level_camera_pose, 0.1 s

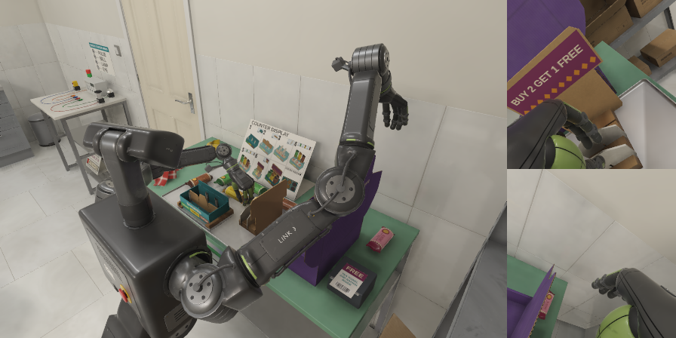R 323 351 738, 0 100 0, 82 0 57, 96, tips 15 -12 123, 21 106 124, 4 106 125, -13 107 122, -28 104 102. L -61 786 987, 6 100 -6, -73 9 68, 14, tips 15 -32 124, 24 -61 126, 6 -62 126, -10 -40 66, -22 -39 60. Base. Camera 1732, -1 54 84, 100 2 0
R581588435500600500582500557096t500500500i500500500m500500500r500500500l500500500 L485697497506600494427509568014t500500500i500500500m500500500r500500500l500500500 B500500500

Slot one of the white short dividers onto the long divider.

L485698496507600494428509569014t500500501r500499499l501500500
